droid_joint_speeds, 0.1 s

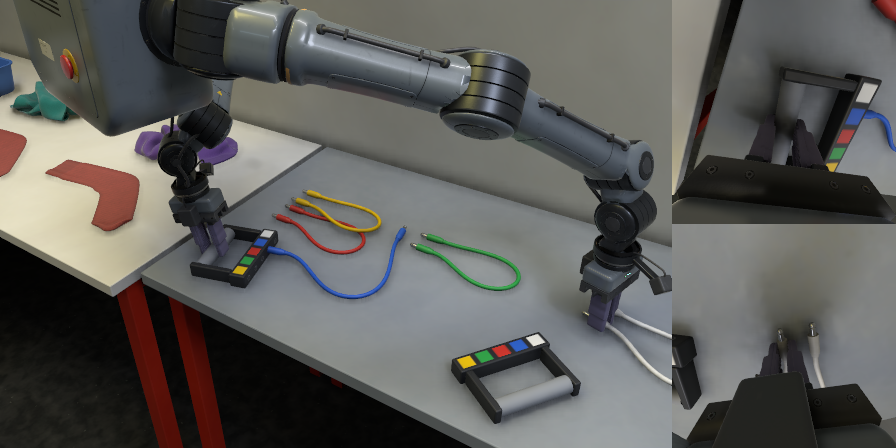R joints 74 51 -119 45 -52 20 3, 490 -597 814, 0 0 -100, 100 1 0, 13. L joints 61 3 -127 125 -69 -56 62, 113 19 819, 10 -18 -98, 51 -84 21, 27. Torso joints 486. Base. Camera -376 -987 1589, 52 65 -55, 77 -64 -4

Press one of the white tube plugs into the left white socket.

[0.00, 0.00, 0.00, 0.00, 0.00, 0.00, 0.00, 1.00, 0.00, 0.00, 0.00, 0.00, 0.00, 0.00, 0.00, 1.00, 0.000, 0.000, 0.000, 0.00]
